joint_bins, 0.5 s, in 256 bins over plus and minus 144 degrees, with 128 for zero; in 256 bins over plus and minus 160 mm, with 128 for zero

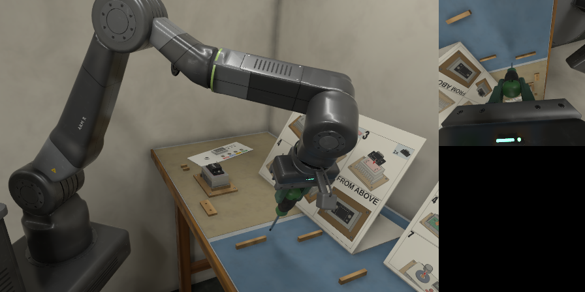R joints 86 42 58 27 93 64, 141 -542 163, 44 24 -87, -48 88 0, 31. Torso joints 364. Camera -439 -569 518, 88 27 -40, 30 -95 1

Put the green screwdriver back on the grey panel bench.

129 130 128 128 127 126 66 128
